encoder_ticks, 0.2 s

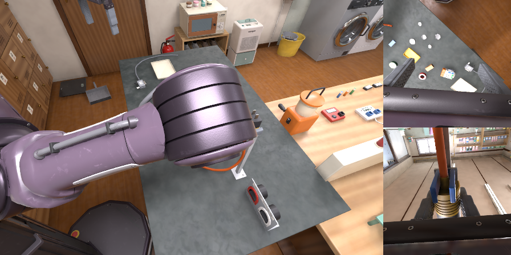R joints -44 135 -1 122 -4 -94 154, 530 -458 328, 76 -64 12, 64 77 0, 39. L joints 155 8 -133 85 -74 66 151, 477 82 492, 0 0 -100, 0 100 0, 110. Torso joints 830. Base. Camera 112 -508 771, 53 34 -78, 57 -82 3
1550,3579,2033,3436,2004,974,3798,39,3815,2135,539,3014,1210,2799,3766,110,830,0,0,2048

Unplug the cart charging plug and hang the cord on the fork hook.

1552,3577,2034,3437,2004,975,3795,68,3815,2135,539,3014,1210,2799,3766,110,830,0,0,2048
